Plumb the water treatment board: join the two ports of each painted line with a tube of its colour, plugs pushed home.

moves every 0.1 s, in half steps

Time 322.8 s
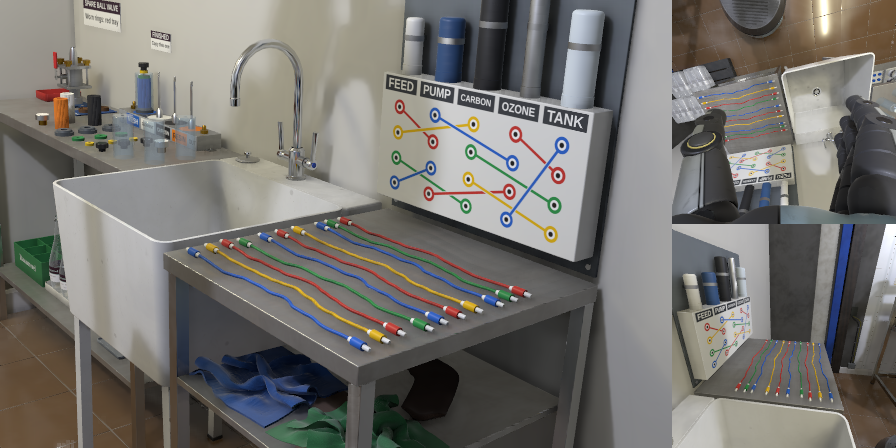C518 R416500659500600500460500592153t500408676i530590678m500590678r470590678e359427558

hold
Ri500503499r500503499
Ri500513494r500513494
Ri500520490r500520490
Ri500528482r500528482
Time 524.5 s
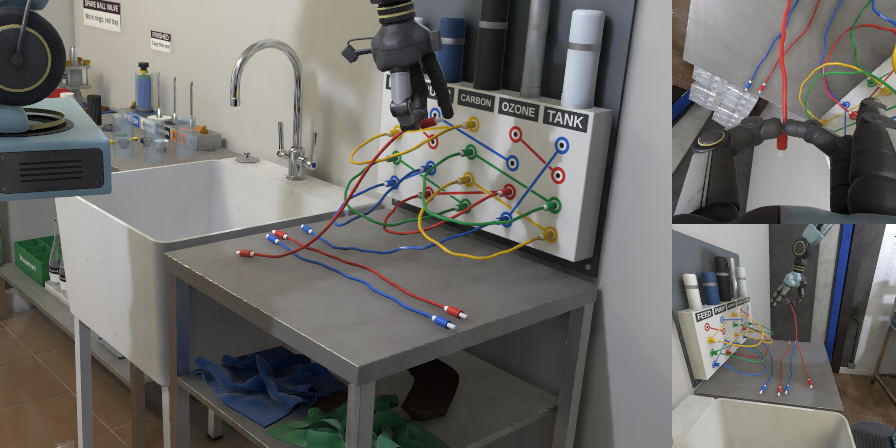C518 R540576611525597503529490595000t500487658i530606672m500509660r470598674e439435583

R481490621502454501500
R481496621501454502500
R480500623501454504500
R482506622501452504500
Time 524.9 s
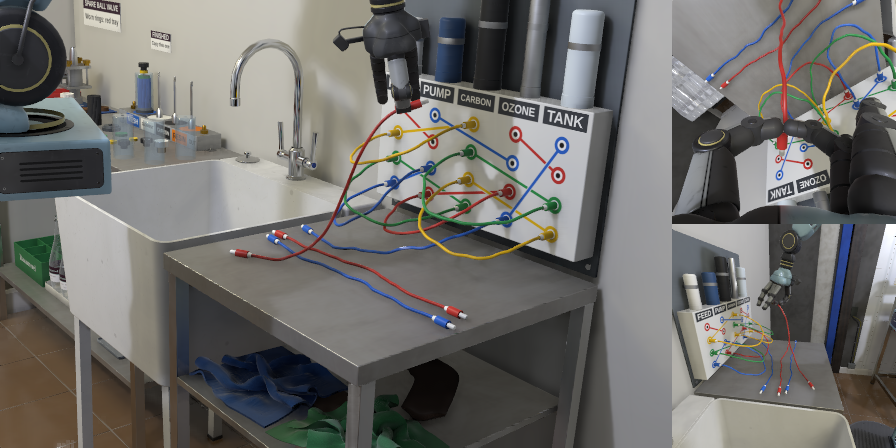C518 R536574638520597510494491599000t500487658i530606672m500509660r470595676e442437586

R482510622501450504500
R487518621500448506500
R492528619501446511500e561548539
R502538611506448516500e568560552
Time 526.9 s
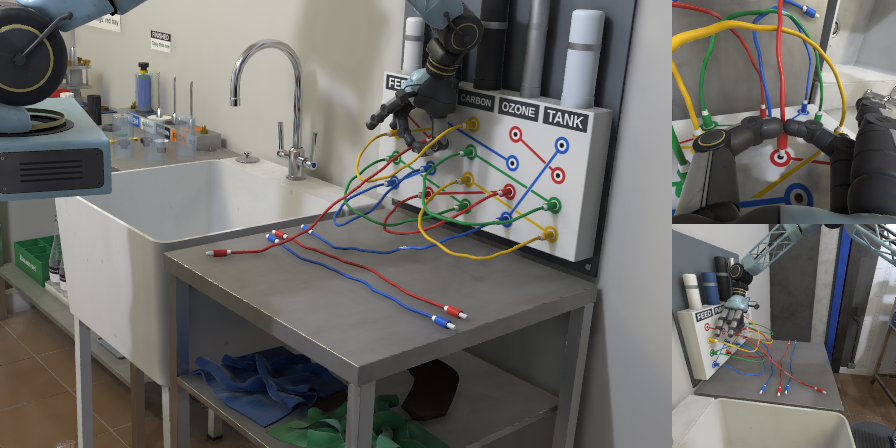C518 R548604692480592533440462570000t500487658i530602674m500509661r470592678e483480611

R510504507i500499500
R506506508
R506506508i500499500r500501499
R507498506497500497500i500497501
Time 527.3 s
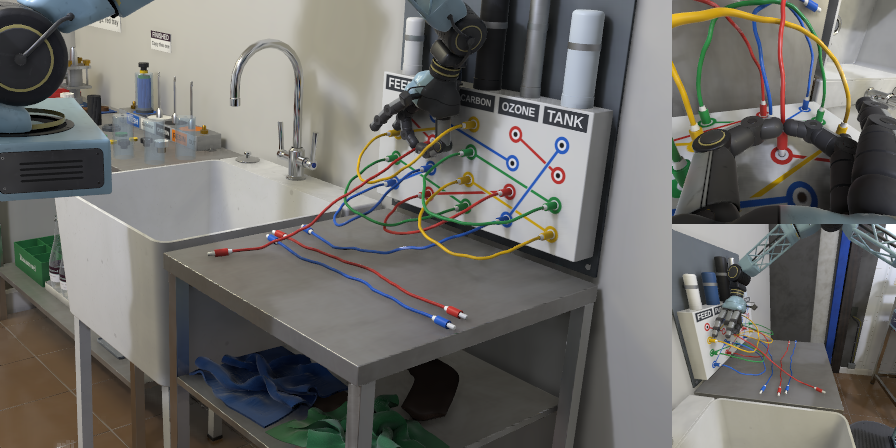C518 R550605694480592532440462570000t500486658i530601674m500509661r470593677e484483612

R507488504490500491500m500483490r500502499
R505486504490500491500m500483489r500503499
Rt500511493m500482488r500505498
Ri500502499m500481488r500506497
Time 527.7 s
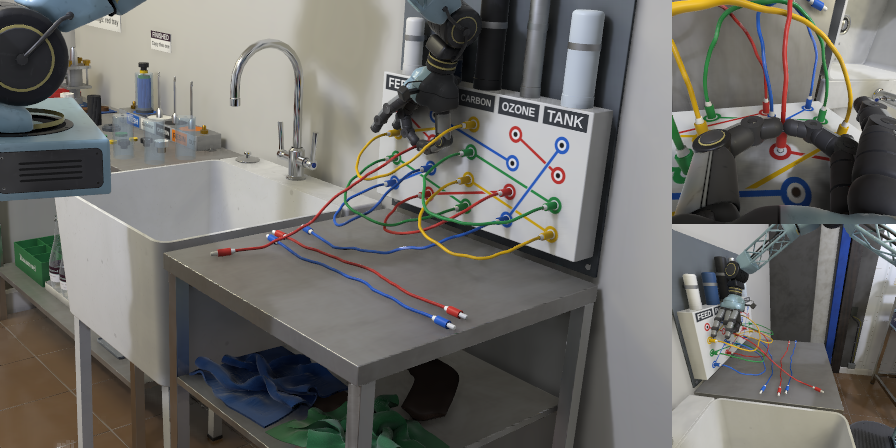C518 R551604694484595528438469572000t500486659i530599675m500509661r470597676e481481615

R506496502t500512492i500504498m500480487r500506497
Rt500513492i500506497r500506497
R505494504i500505497m500479486r500505497
R504488501499500498500t500514491
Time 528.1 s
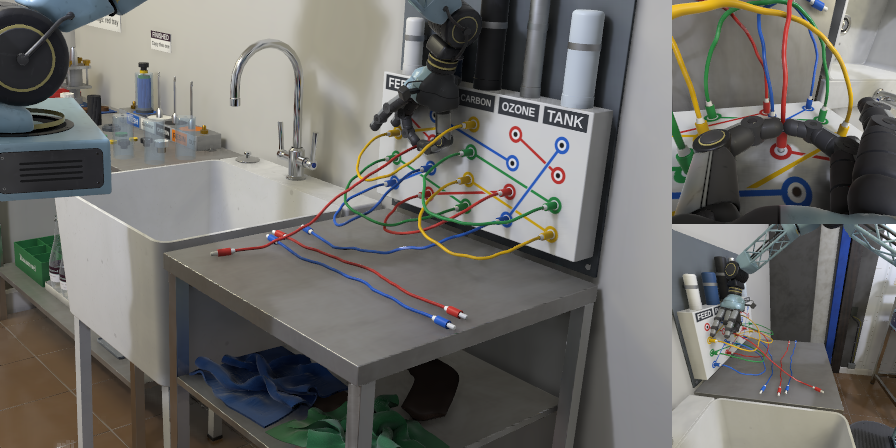C518 R551603694484595527438469572000t500486659i530604672m500509661r470603672e481481615

R503482503499500496500m500478485
R505486506504498493500
R508490509510496488500t500515490m500476484
R512492510513492485500t500516489m500475483
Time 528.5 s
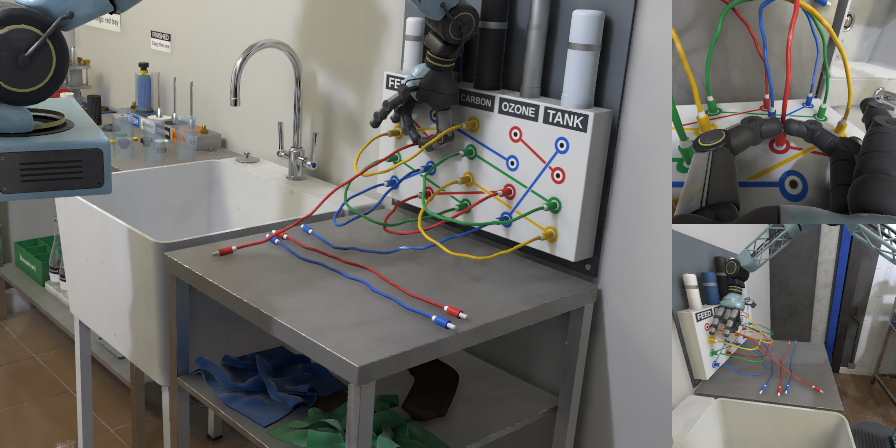C518 R551602694488595529436470571000t500486659i530605671m500509661r470605671e479479614

R515490513513492485500t500517489i500499501m500475482r500499501
R518488516t500518488m500474481
R516490515
R514490515t500519487i500498501m500473480r500498501
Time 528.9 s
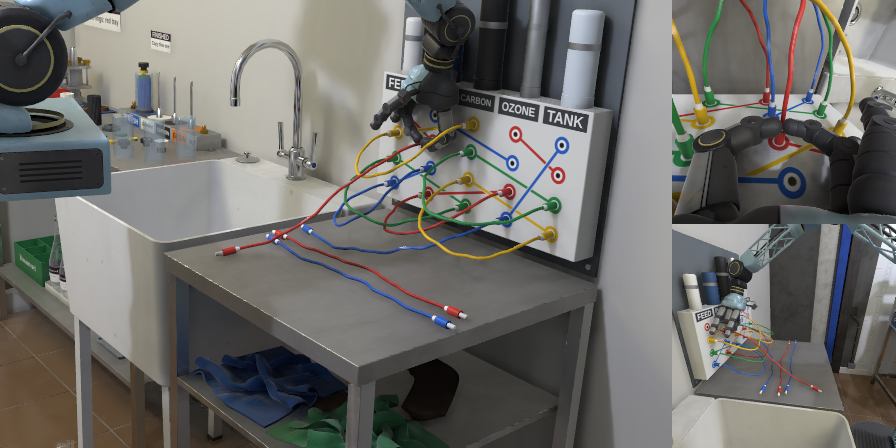C518 R552602695492594533432470567000t500485660i530604672m500508662r470604672e480478612

R514492515
R514494515t500520486i500498501m500472479r500497501
R513496512i500498501m500471478r500498501
R508496509501500498500t500521485i500498501m500470477r500498501
R505496504498500501500
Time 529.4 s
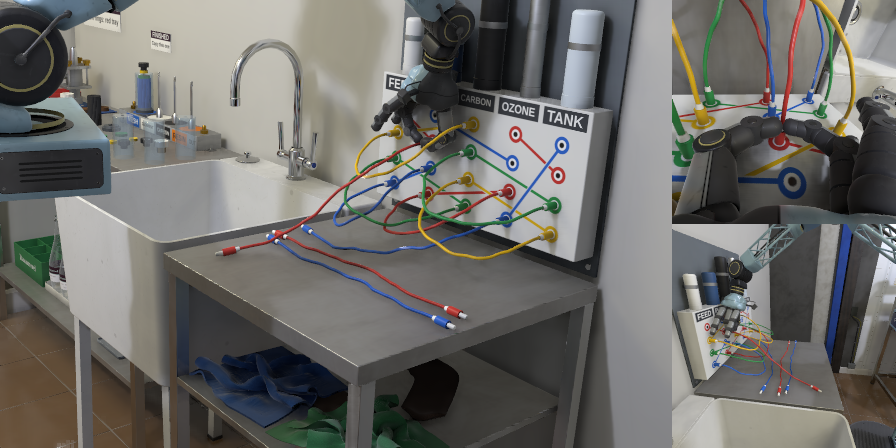C518 R552602695492594533433471568000t500486660i530601673m500509662r470601673e480478612

R502498501496504505500t500522484i500498501m500469476r500498501
R500500500494506507500e495508515
Ri500497501m500468474r500498501
hold
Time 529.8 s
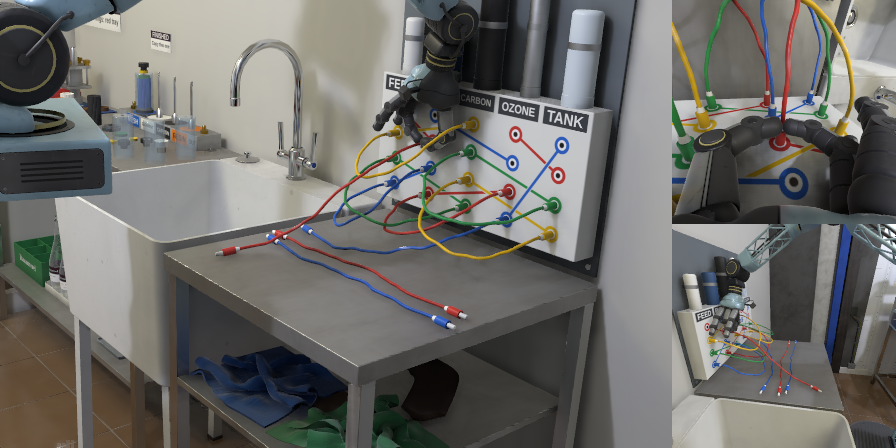C518 R552602695489595530435470570000t500486660i530599674m500509662r470600674e479479615

Rt500523483i500498501m500467473r500497502
hold
Rt500522484m500468474r500498501
Rt500513489i500510495m500480484r500506497
Rt500500496i500517490m500499495r500513493
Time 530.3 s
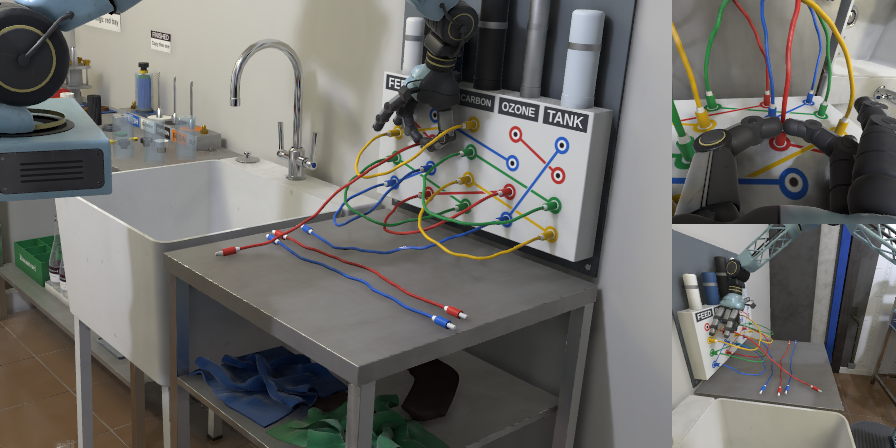C518 R552602695489595530435470570000t500486660i530603673m500509661r470601673e479479614

Rt500494499i500521486m500509498r500524484
Rt500493499i500516489m500510499r500521484
Rt500493499i500512490m500510500r500511491
Rt500497500m500504501r500506495
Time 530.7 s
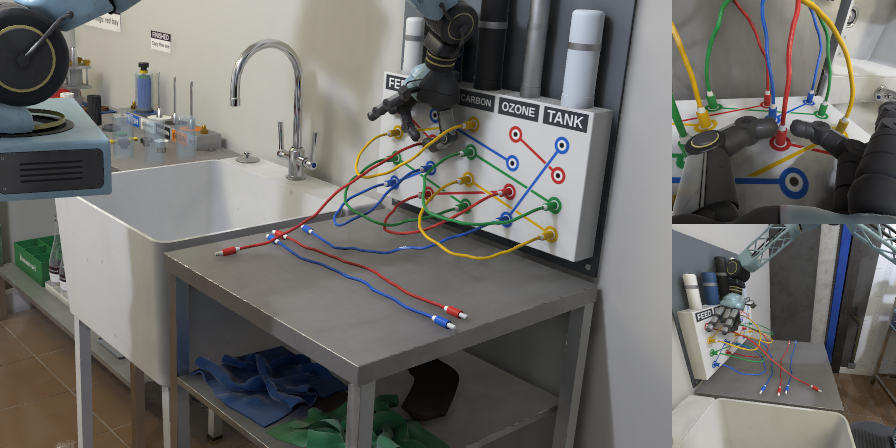C518 R552602695489595530435471570016t500479658i530622659m500519659r470623658e479479614

R500500500
R499500498t500501500r500501499
R495500496m500499500
R492498493
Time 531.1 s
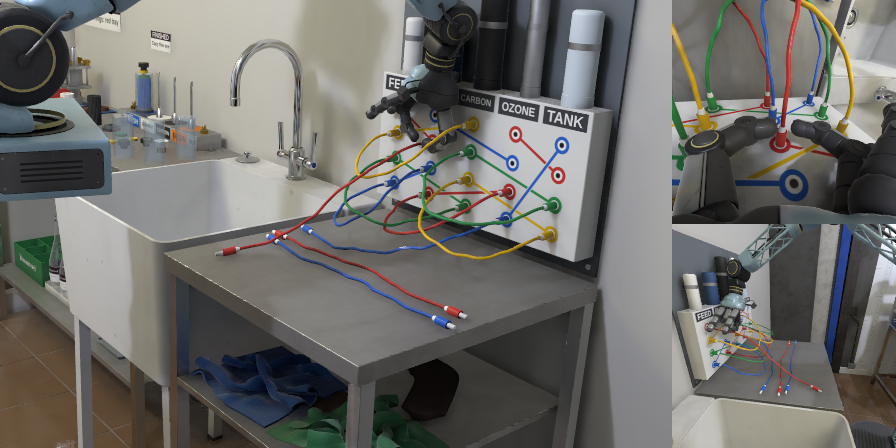C518 R552602694489595530435470570016t500480658i530624657m500518660r470624657e479478614

R487492488
R478478481
R468452474
R456432464
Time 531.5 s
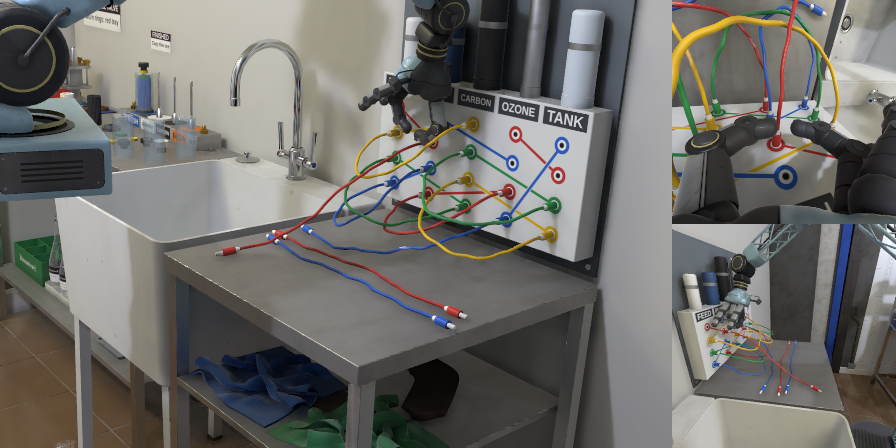C518 R546595690490595530435471570015t500480658i530624657m500518660r470624657e475471611

R436428448494498498500
R419440434488498497500e418412475
R405462426483496495500
R399486424481490494500
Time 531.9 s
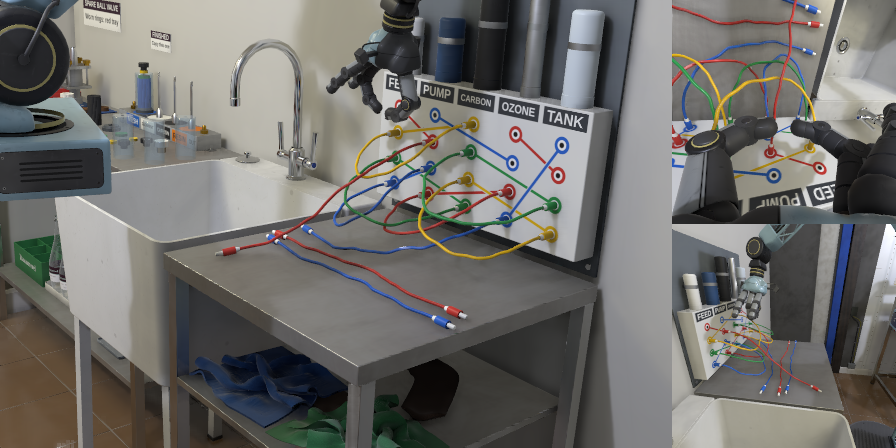C518 R528584675493597522433479571015t500480658i530624657m500518660r470624657e459453604

R399506426485478494500
R400524435488462497500
R409542454492442498500
R423554471494428498500
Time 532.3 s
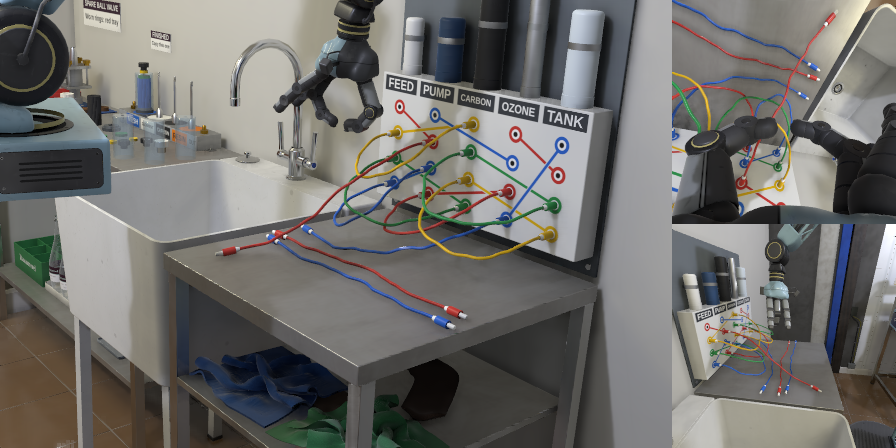C518 R508591663492599513412487545015t500480658i530624657m500518660r470624657e449444598

R432558482494424500500e513510506
R436556485496424501500e516514511
R438556486496424499500
R440556484499426498500
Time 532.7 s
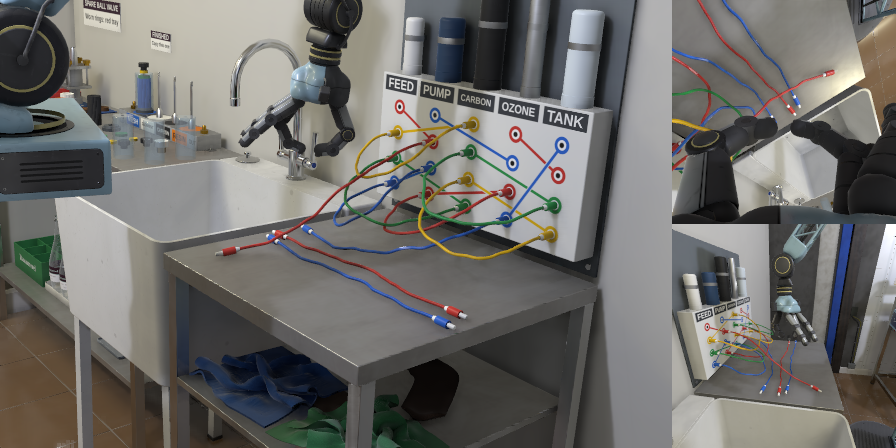C518 R493604659488599503401489489015t500480658i530624657m500518660r470624657e452447599

R439556486499426498500
R439556486499426498500
R439556488499426498500e528520504
R439556486501426498500e547528489
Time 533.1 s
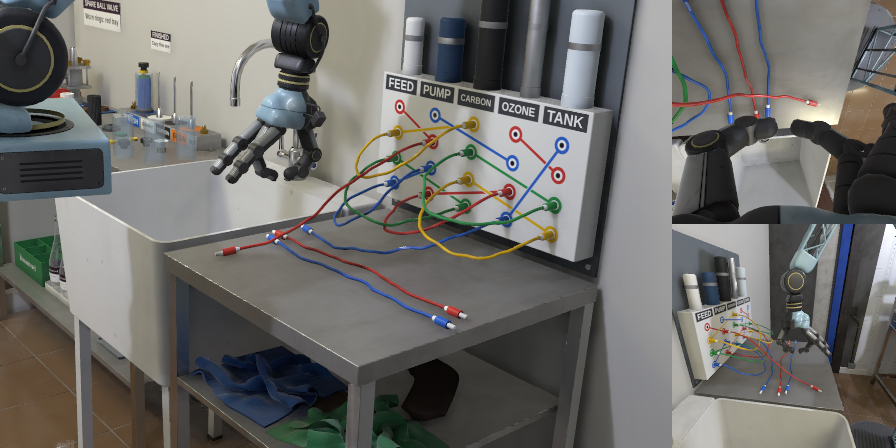C518 R480616656490599496423490437015t500480658i530624657m500518660r470624657e457451601

R442556485501426498500e546530493
R441554487501426496500e533528508
R438554490503428497500e533532510
R443550487502434499500e540536506
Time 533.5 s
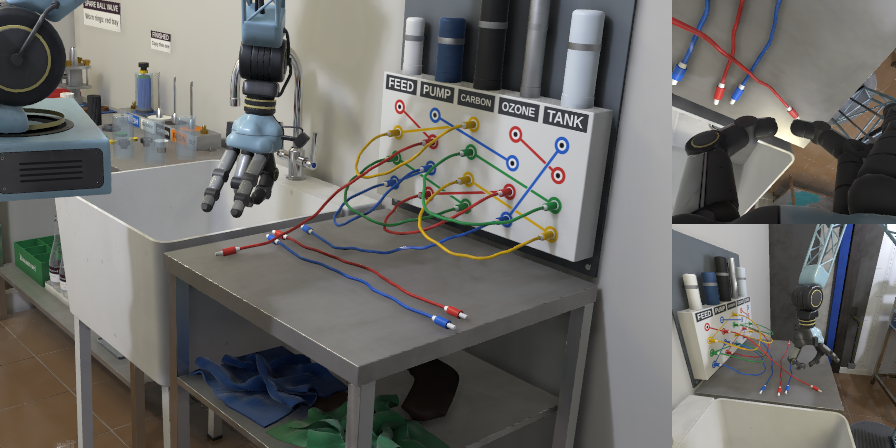C518 R467629653495600494469492405015t500480658i530624657m500518660r470624657e466457602

R456540487502444499500e537534501
R469528493501460498500e523524507
R484514497500482500500e508510509
R496504499500496500500e501502504
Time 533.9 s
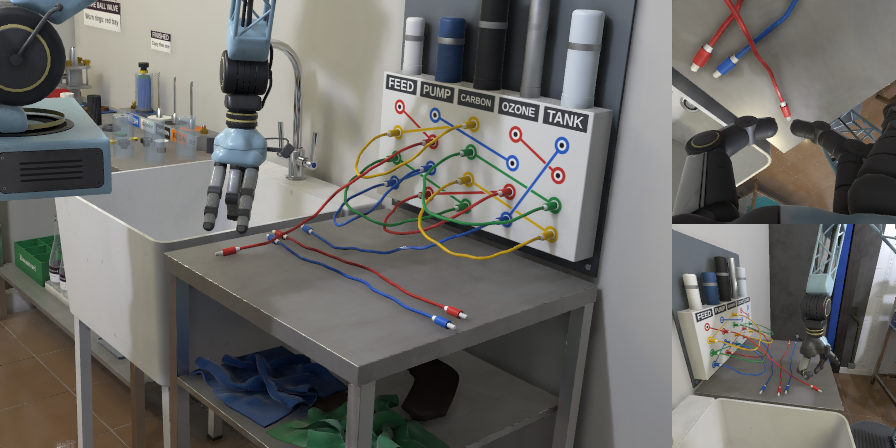C518 R462634652498600493493493400015t500480658i530624657m500518660r470624657e471463603

hold
hold
R500520500499496498500
R501542498498492493500
